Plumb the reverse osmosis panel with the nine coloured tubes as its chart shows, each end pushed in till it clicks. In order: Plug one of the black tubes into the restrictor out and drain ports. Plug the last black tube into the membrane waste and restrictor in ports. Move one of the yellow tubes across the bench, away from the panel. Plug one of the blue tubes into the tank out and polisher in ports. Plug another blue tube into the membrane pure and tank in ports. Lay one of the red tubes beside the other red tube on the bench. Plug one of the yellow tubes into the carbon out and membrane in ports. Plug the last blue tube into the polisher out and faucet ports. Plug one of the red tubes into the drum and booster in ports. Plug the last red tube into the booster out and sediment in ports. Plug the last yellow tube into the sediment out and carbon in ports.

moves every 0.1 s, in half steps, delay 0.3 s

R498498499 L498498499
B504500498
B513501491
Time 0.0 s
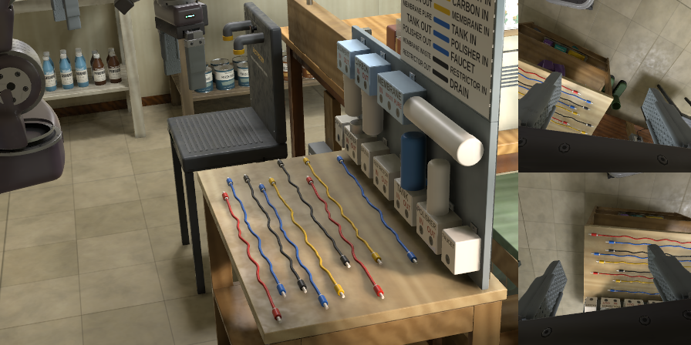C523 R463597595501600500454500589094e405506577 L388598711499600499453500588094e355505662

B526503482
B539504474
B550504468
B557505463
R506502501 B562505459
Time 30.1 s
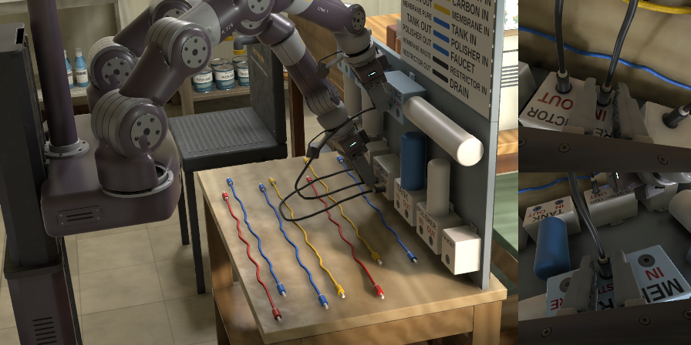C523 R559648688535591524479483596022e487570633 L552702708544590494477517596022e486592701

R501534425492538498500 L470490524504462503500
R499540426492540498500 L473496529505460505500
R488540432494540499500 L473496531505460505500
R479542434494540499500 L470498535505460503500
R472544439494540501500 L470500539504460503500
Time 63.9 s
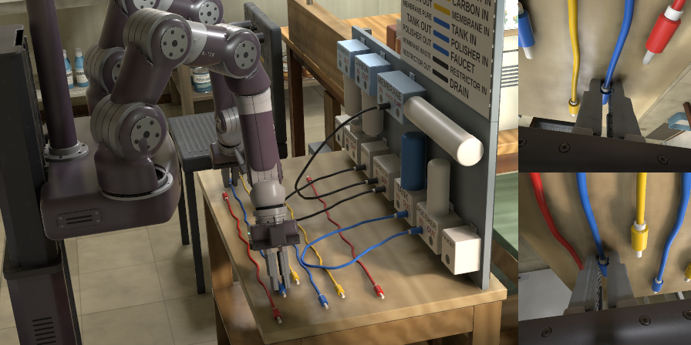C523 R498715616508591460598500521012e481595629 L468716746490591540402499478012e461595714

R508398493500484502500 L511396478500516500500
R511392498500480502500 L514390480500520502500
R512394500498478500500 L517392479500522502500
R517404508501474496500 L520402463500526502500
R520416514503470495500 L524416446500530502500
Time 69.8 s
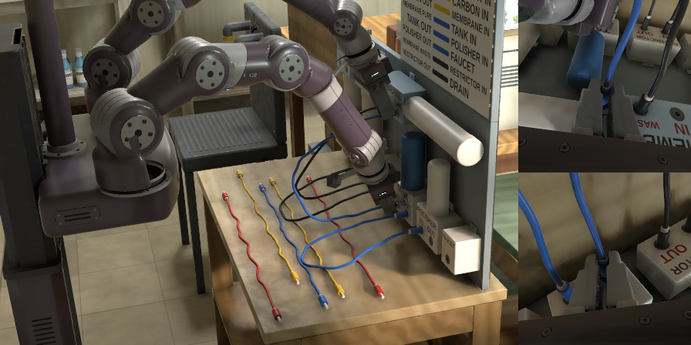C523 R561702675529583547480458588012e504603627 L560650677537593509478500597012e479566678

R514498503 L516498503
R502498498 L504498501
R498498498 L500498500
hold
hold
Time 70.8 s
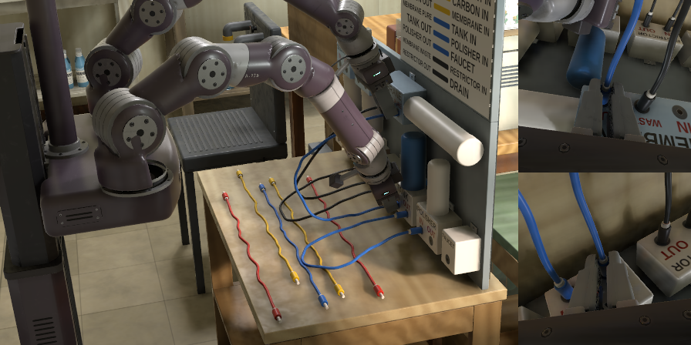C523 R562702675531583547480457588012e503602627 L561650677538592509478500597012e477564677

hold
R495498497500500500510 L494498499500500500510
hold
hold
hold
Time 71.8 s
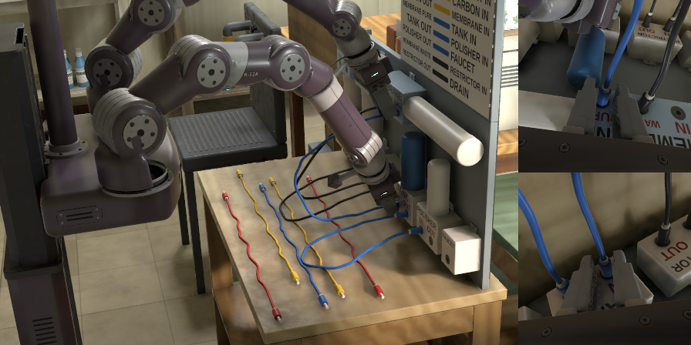C523 R561702675531583547480457588022e503601627 L560649677539592509478500598022e476563677

R492486458487534501500 L466498575500460500500
R496492460485536501500 L472520574500460500500
R496492460485536501500 L473538570500460500500
R492492458485536501500 L472546566502460500500
R489494455487536501500 L470554563502460500500
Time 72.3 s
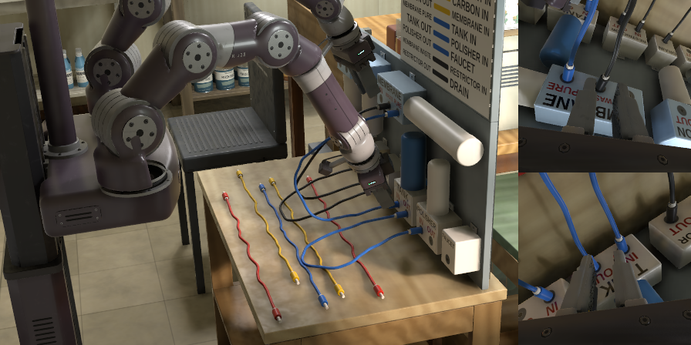C523 R558693665539586534499464593022e498589625 L551641689537591517457500590022e468555681

R489498455487536501500 L473560562500460500500
R487502454487536501500 L473566560500460500500
R485506454489538504500 L473568560502460500500
R484508452489538504500 L474568558502460500500
R482512449489536504500 L470568555500460500500
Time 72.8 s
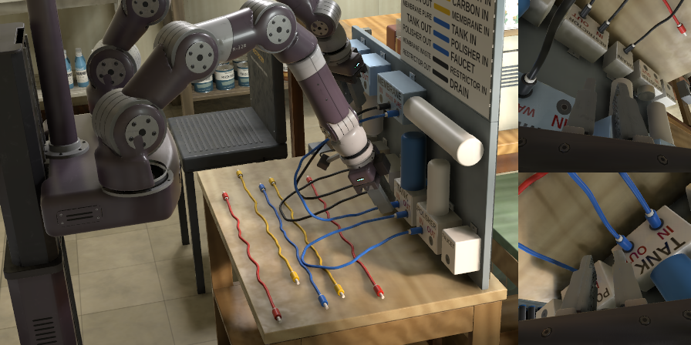C523 R557692653545589508533475591022e497583629 L544655707527591530426501567022e473561687

R480514449491536504500 L469570553500460500500
R480516447492538507500 L467570552500460500500
R481516445492538507500 L463572550502460500500
R481514443492536507500 L460572545502460498500
R481510443493536505500 L457572540500462498500
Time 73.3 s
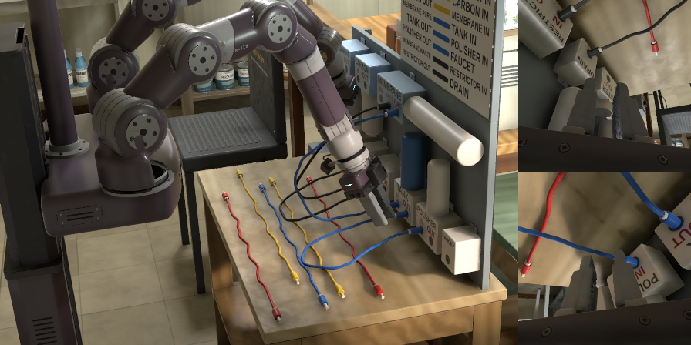C523 R553695641540591487562484577022e498585629 L537673722514592537407500536022e480572693

R482510441494536507500 L453572537500462500500
R482512441494536507500 L452572535500460500500
R482512439494538507500 L450572533500462500500
R482510441494536507500 L460562526500468500500
R481510443496534507500 L469546520502474498500
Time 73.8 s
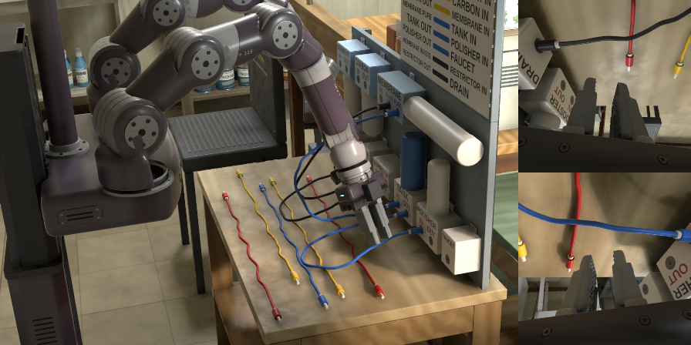C523 R549699627529591472582491556022e500587627 L528690732502591540400500505022e484582699

R485514454497530505500 L481524510502484498500
R490516467497524505500
R494512480497514504500
hold
hold
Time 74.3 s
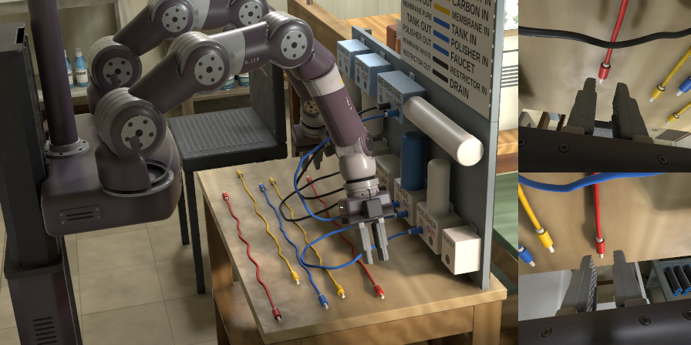C523 R545703613513592462596498528022e505590621 L519705739491591540402500479022e486594704

L498498500
R498502500 L498502502
R502520492500504500500 L500522508500504500500
R505540487500508500500 L501542516498508500500
R504546489 L499548514
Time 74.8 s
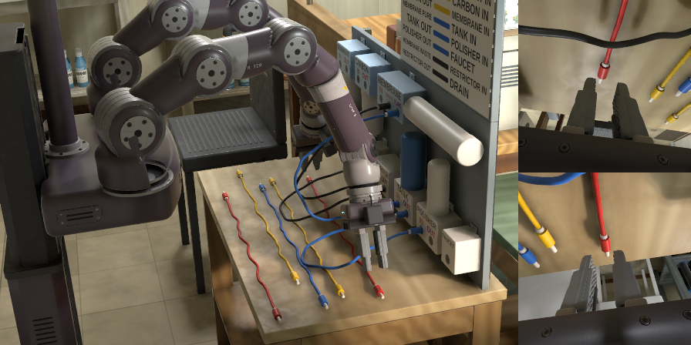C523 R545704611509591460598500522022e506592621 L519705739491591540402500479022e486594704

R501540496500502498500 L499542506500504500500
R498526498 L498528502
R498514500 L498514500
hold
R498500500 L498500498
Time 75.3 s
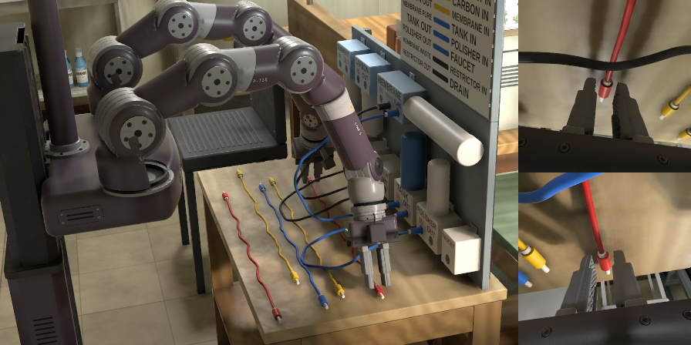C523 R546714609507591460598500518022e508601620 L519715742492591540402499483022e487602706

hold
R498500500500500500478 L498500498500500500478
hold
hold
hold
hold
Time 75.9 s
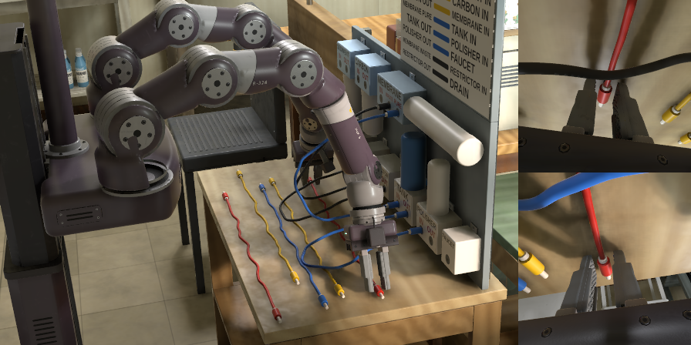C523 R546715609508591460598500518013e508603620 L519716741492591540402499483013e488604706

hold
R484472499 L484470501
R467444499 L467440499
R445428499500498500500 L446424497500498500500
R427432497 L425430497500496500500
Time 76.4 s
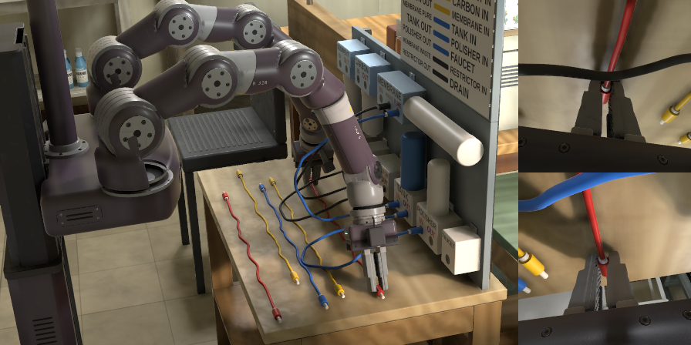C523 R546715609508591460598500518012e508602620 L519716741492591540402499483012e488604706

R415454497500498502500 L409454497
R409476497 L398476497500496502500
R409492497 L395492496
R411498498500500502500 L393498496502496502500
R408502499500498502500 L391504496
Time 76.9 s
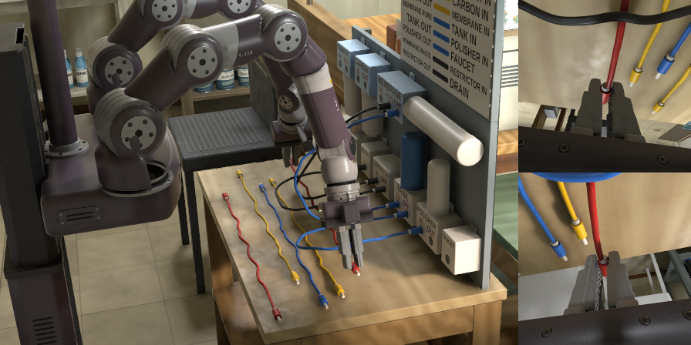C523 R529701609509591461598499520012e499583622 L502701741493592540402501482012e476584707

R407510497 L395510494
R421534498500498500500 L417534497500498500500
R441560498 L441558498
R468564497 L468564497
R486552499 L486552497
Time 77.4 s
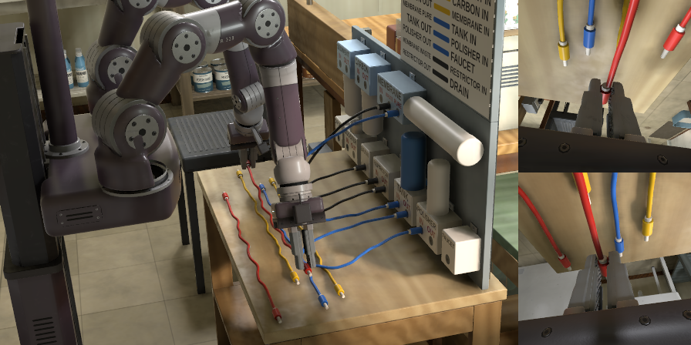C523 R509701610509591460598500521012e492581626 L478702740492591540402500480012e464582708

R494532499 L496532497
R496518499 L496516497
L496504497500500500500
R498502498 L498500498
hold
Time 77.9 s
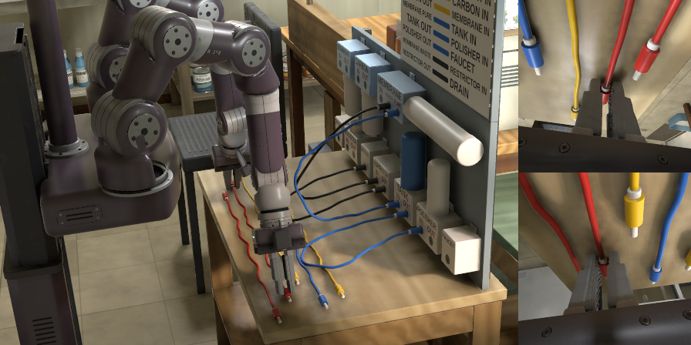C523 R500715609509591460598500522012e485594626 L469715740491591540402500479012e461594709

hold
R498502498500500500510e504502501 L500500500500500498510e480508490
Re498504498 Le482508490
R502504498500500500500 L498500500500500500500
hold
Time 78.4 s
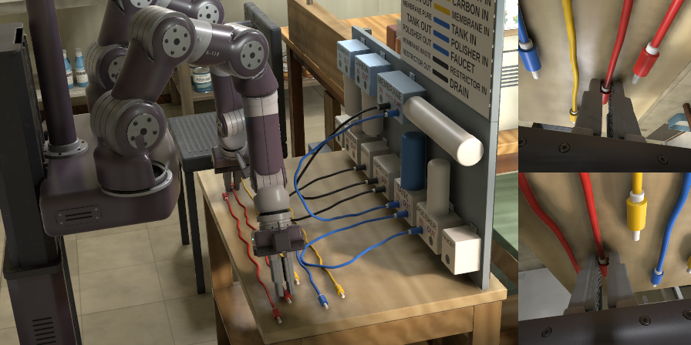C523 R500715610509591461598500522012e485594626 L469716740491591540402499479012e462595709

R502488502 L504486493
R503462513e484470499 L510462484e499488494
R523446517500498500500 L530446486
R551452513500494500500e501472486 L556450497
R578466508500492500500e522486484 L578466508e526482501
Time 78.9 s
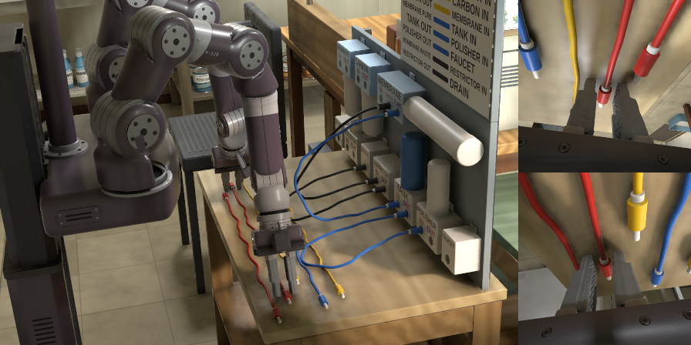C523 R501714610509591460598500522022e483592625 L470714739491591540402500479022e459592706

R591480507500490500500e516494491 L590480510e547496502
R585490505500488500500e536508493 L582488509e532498503
R571494503500488500500 L568494506
R545498499498490500500 L544498503
L518498500
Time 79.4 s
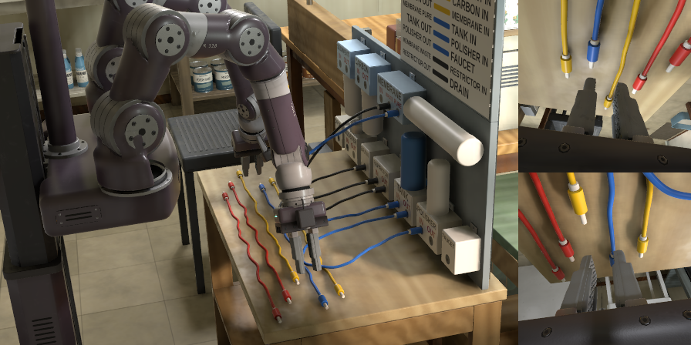C523 R517704614511592462596500528022e488588622 L487705740491591540402500479022e468588705

R502498500500498498500
hold
L498498500
R498500498
R498504498500502500500 L500502502
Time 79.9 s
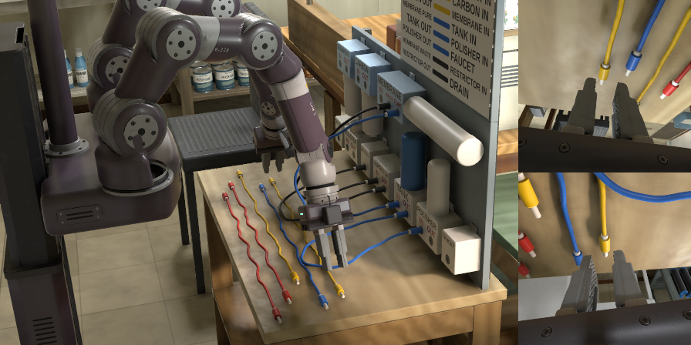C523 R526704614513591462594500534022e491589622 L495705740491591540402500479022e471590705

R502518492500512500500 L498520510500498500500
R505534487500520500500 L497542516
R504544489500518500500 L499548514500498498500
R502544492500510500500 L499542506
R499532496 L498526500
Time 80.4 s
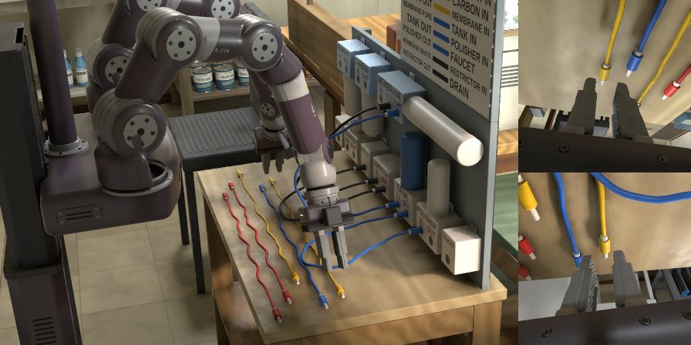C523 R526706613512591461595500531022e492591622 L495706741491591540402500478022e471591706

R496520497500502498500 L496514497500500500500
L498504498
hold
hold
R498502498500500502478 L498502500500500500478
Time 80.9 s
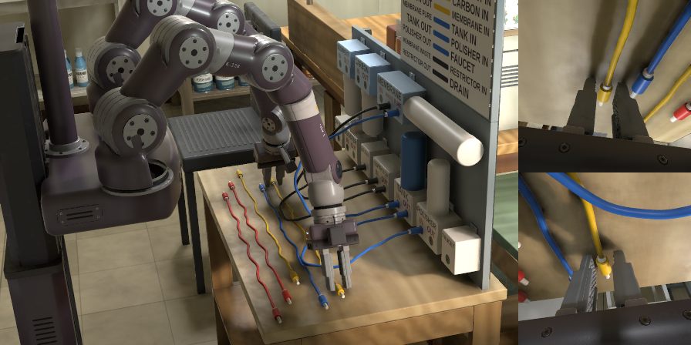C523 R527715612509591460598500521022e495600622 L495716743491591540403500477022e473600708

hold
hold
hold
hold
hold
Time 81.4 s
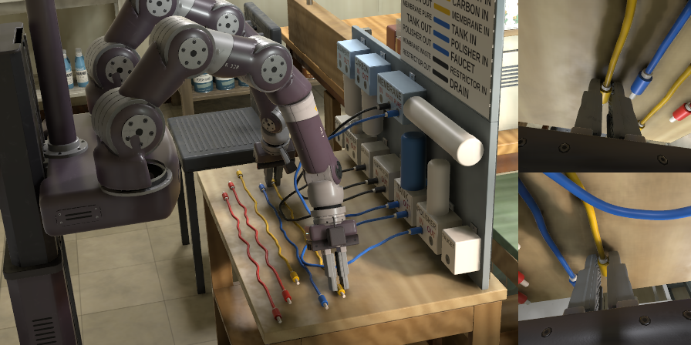C523 R527715612508591460598500521012e495600622 L495716743490591540403500477012e473600708

R474472499502498500500 L477472495
R451442498502496500500 L457440493500504500500
R443414498500492500500 L449412489498508500500
R443402498500486502500 L451400488498514500500
R447396499500482502500 L457394489500516500500
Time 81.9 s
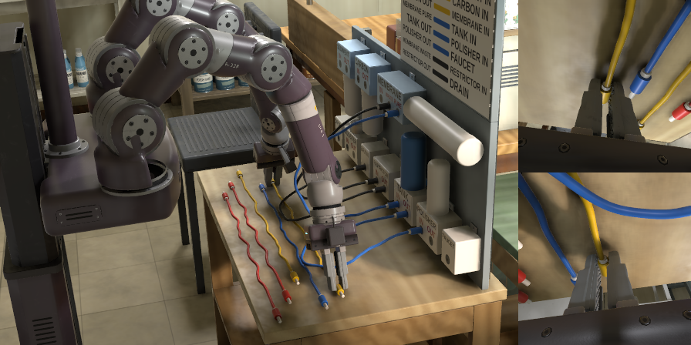C523 R524712612509592461597500522012e491593621 L493713743491591540403500478012e469594707

R454396505500480502500 L466396487502520502500
R467402522500476498500 L490400481501524504500
R483410541503470496500 L516406473500530502500
R507428567504466493500 L546424467500534502500
R525444585506466491500 L567438463500536500500
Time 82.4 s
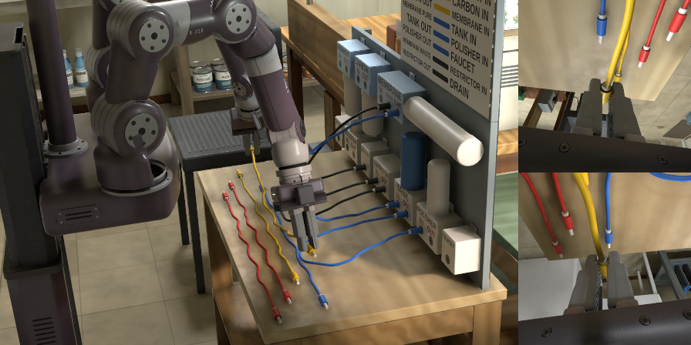C523 R511687613516592463593499537012e475569618 L482687740498592540400501493012e454570701

R528452594508464489500 L567438465498538500500
R521450594510462492500 L554428468498540500500
R511446592510462492500 L533416470498540498500
R504444589509462494500 L518408473498538498500
R499444585508462493500 L507402477498538498500
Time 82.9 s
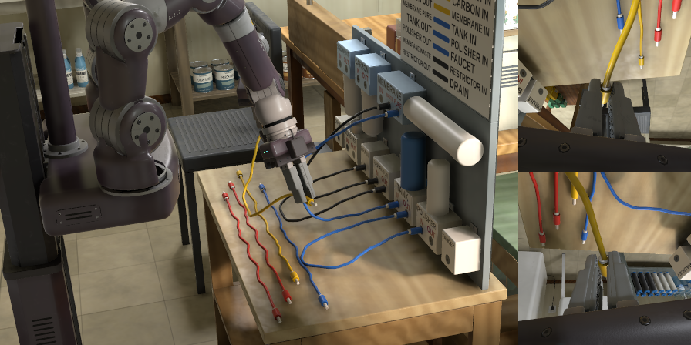C523 R514672630531591473579491560012e467562620 L494670732509592539402500520012e452560696

R499446585507462495500 L504404480498538498500
R504450587509462498500 L508416481498540498500
R513456584509462498500 L518432483496540497500e457474491
R522462582507460497500 L531452486496540497500
R528466579507462497500 L541468488495538497500
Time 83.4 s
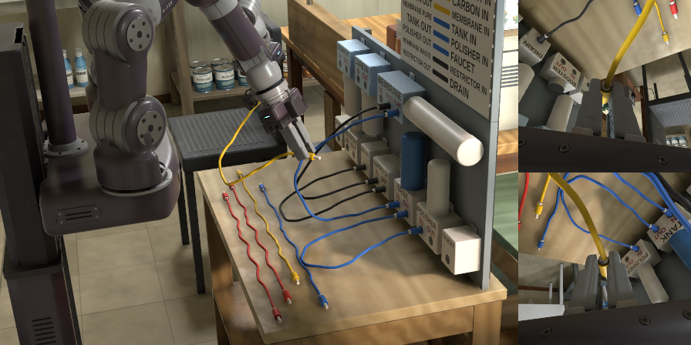C523 R515656656543590494551482584012e460555622 L500645726525591532417503555012e437542691

R537472579509462498500 L553488491495538497500
R546480575508462500500 L563504493495538495500
R554484575508462500500 L571522494493540494500
R556486573508462500500 L577532494493538494500
R559488571508460500500 L581538494493538494500
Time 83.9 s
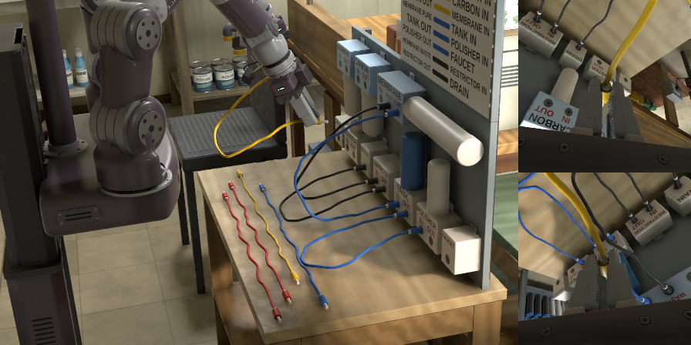C523 R523648678543589514519476595012e464555627 L510637723535592517441508580012e439542693

R562492566508462500500 L579538494493538494500
R563504550506470499500 L578534498493532494500
R561516529506478499500 L573528503495522495500
R556516514504488499500 L564516505
R550508504 L552506507
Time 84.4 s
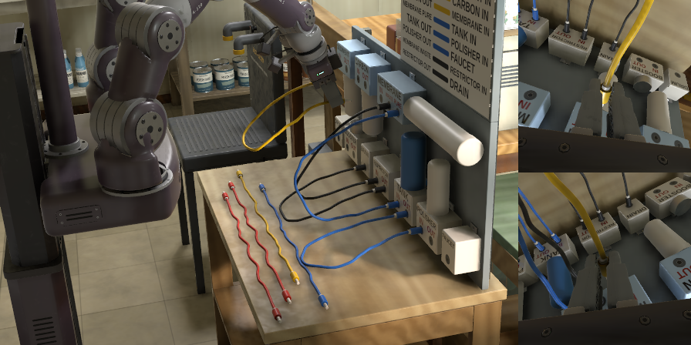C523 R538645696535588532486471595012e477564634 L531646723541591498472515595012e457552702

R529502498 L528498504500500498500
L508498500
hold
R496498497
hold
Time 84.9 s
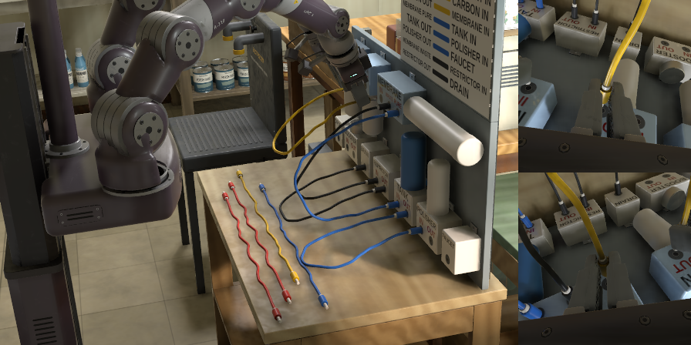C523 R550648700532587536479469593012e484571635 L544650724542591493479517596012e465559705

hold
hold
R501498496
hold
hold
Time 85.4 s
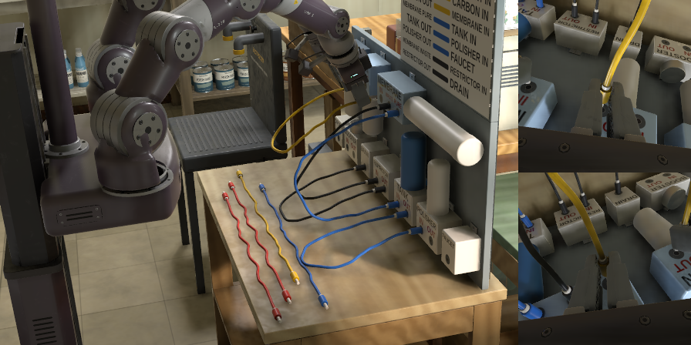C523 R550648700533587536479469593012e484571635 L544650724542590493479517596012e465559705

hold
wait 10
R498496498 L500498502500500502500
R500496498 L501498504
R504496499 L505498505
R506498499 L508498502
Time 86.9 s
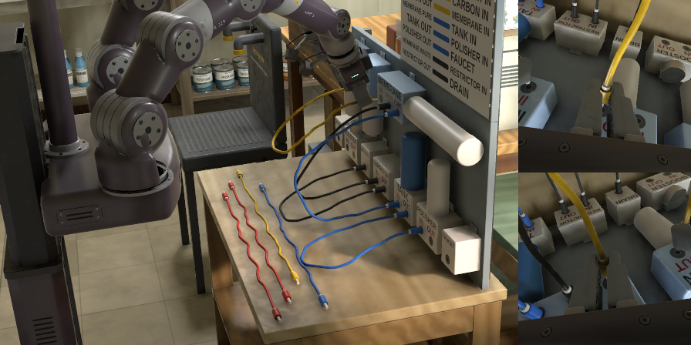C523 R551648700533587536479469593012e484571635 L544650724542590493478517596012e465559705

R508498500 L510498500
R513498499 L513496499
R516498499 L516498501
R518498502 L520498502
R527498506 L526498503
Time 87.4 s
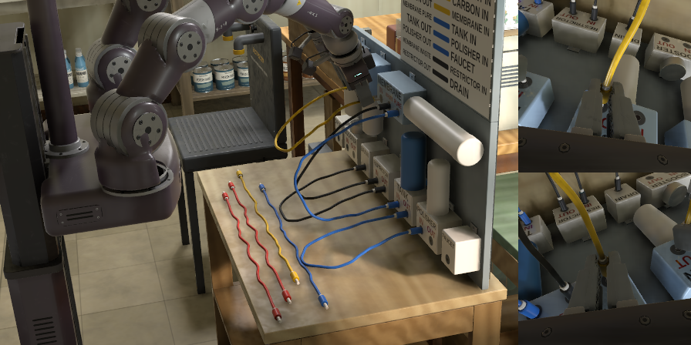C523 R553648700533587536479469593012e485573636 L546650726541591493478518596012e467561706

R533498507 L534498505
R533498507 L534498505
R535498507503502495500 L538498506
R529500506 L530498504501500496500
R526498503 L528498504
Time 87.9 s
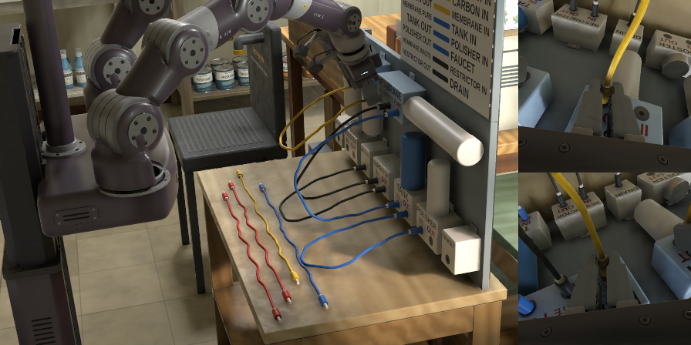C523 R555648701531588535480470593012e488577637 L549650727540591492478517596012e471564707

R514498501 L516498501
R502498498 L504498499
R498498498 L502498498
hold
hold
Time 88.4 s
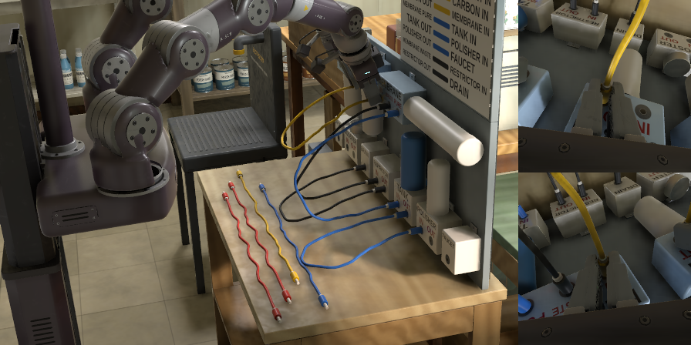C523 R557648701532588536480470593012e489578637 L550650727540591492478518596012e472565707

hold
R498498498 L500498498
R496498497 L496498497
L495498497
hold
hold
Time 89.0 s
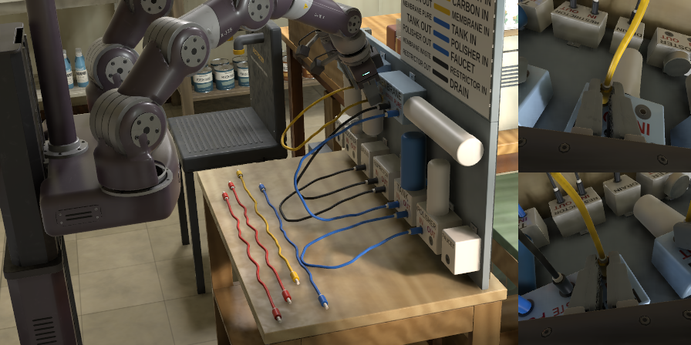C523 R557648701533587536480469593012e488576637 L550650727541591492478518596012e470563707

R496498497500500500510 L495498495500500500510
hold
hold
hold
R491484484500502500500 L488484500502498500500
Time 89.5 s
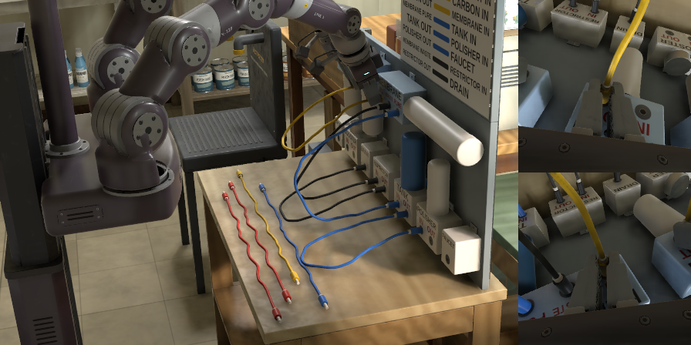C523 R557648701533587536480469593022e487575637 L550650727542591493478518596015e469563706

R479458463498506500500 L469460504502492500500
R468450438494516501500 L452454504504480499500
R462468419488528500500 L442472504506470499500
R464492409484536499500 L440494506506464501500
R468504408484538501500 L439504510506462501500
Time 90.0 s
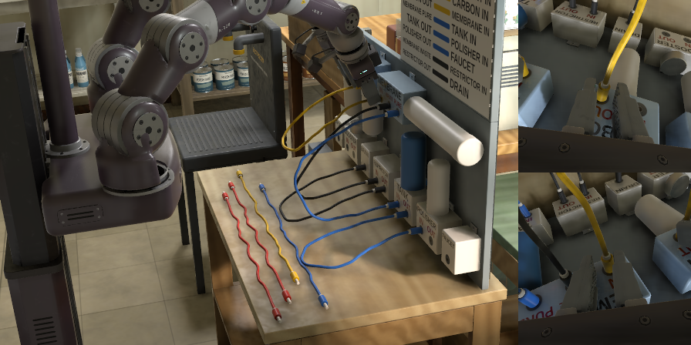C523 R554643696535587534482470594022e483567632 L546645728542591495474517595022e463557704

R470510408484538501500 L434504513505460503500
R470518408484540501500 L426500513505460503500
R468530410485540501500 L422502512505460503500
R469542412489540502500 L422510512503460505500
R470554416489540502500 L426522513503460505500
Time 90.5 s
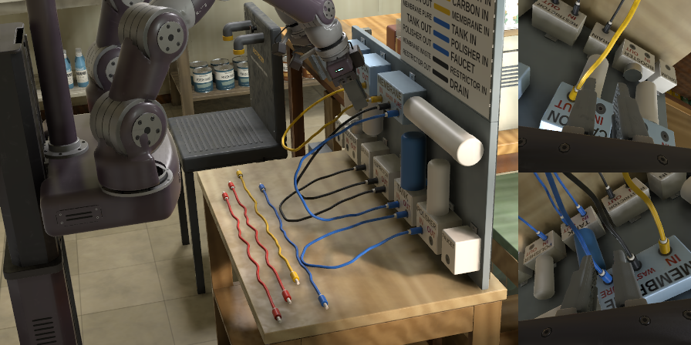C523 R546642676541590514509480598022e476559627 L531644730541591512448512584022e455550700

R472564419491542502500 L432538512503458505500
R474572421493542503500 L439554510503458505500
R472576421493540503500 L441566508501460504500
R470576420493540503500 L445578507501460504500
R467576422495540503500 L450588506501460504500
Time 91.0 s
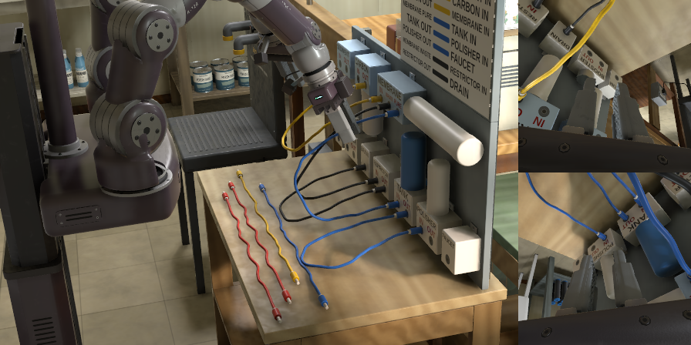C523 R538656652540591489547490588022e474560624 L511650734530591529419508558022e448549697

R465576421497540504500 L452596504501460504500
R465576421497540504500 L452598504501460504500
R465576421495540503500 L452600504501460504500
R463576421495540503500 L454602503502460502500
R461576420498540502500 L455600501502460502500
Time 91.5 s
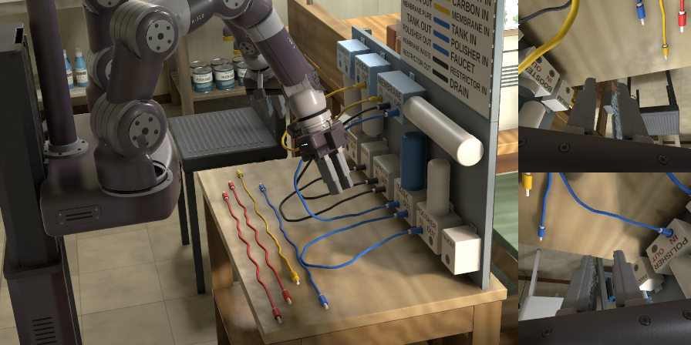C523 R530677632529592473575495566022e480570623 L498672736514592537403504526022e453565698

R463574421498540502500 L458598497502462502500
R466568428498538502500 L474582486502464502500
R470558439500532502500 L502558472502470502500
R478538457500520502500 L514532470500480500500
R490516480 L510512482500492500500
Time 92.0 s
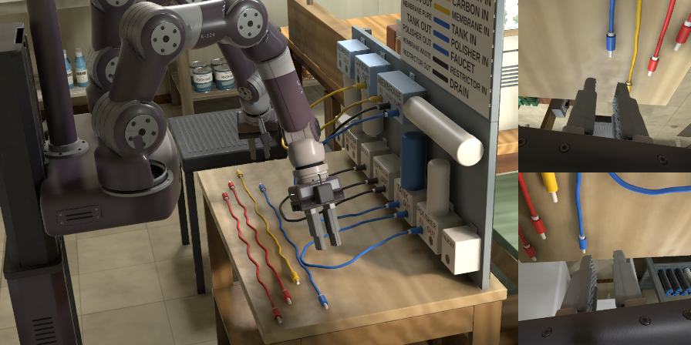C523 R522695614516591463593499537022e486580620 L487696736498592540400501494022e458582700

R497502495500502500500
hold
hold
L498500500
hold
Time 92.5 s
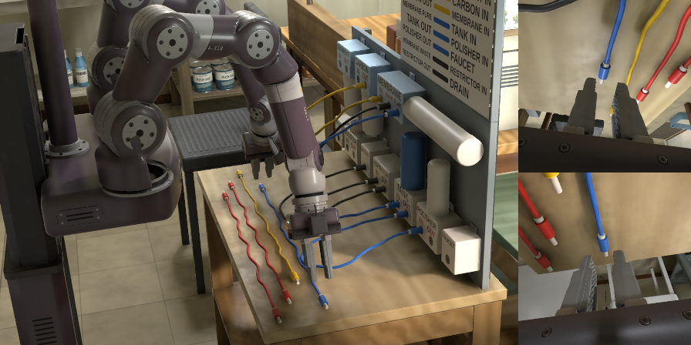C523 R518704604508592461598500522022e489587617 L488704732491591540402500478022e464590699

R498498500
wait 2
R498498500
hold
R500502500 L500502500
R500522492500502500500 L498520508
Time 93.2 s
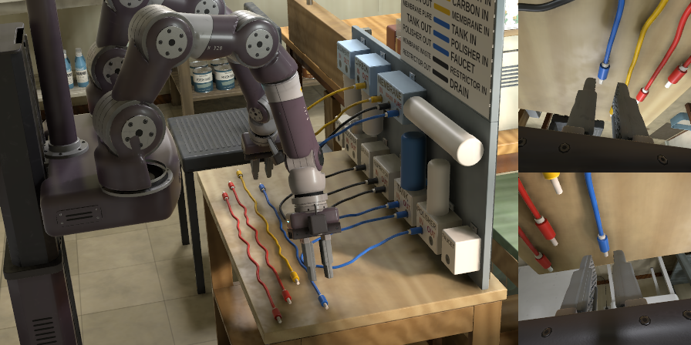C523 R518704605509592461598500522022e489587617 L488705732491591540402500479022e464590699

R501540486 L499540514
R500546488498502500500 L500548512
R499540496 L499540504498502498500
R498526500500500498500 L498526500
R498514500 L498514500500500498500
R498506500 L498506500
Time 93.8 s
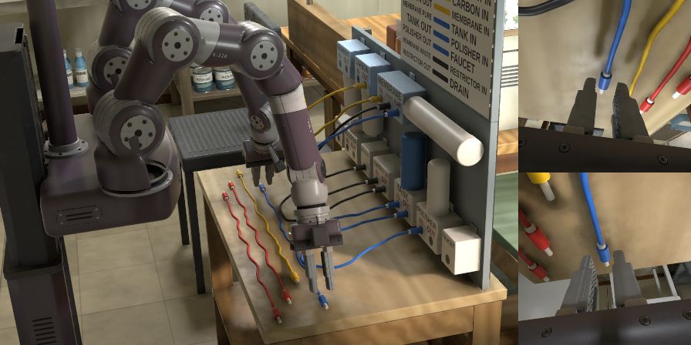C523 R518711603508591460598501520022e492593617 L489712734491591540402499478022e466596701

hold
hold
R498500500500500500478 L500500500500500500478
hold
hold
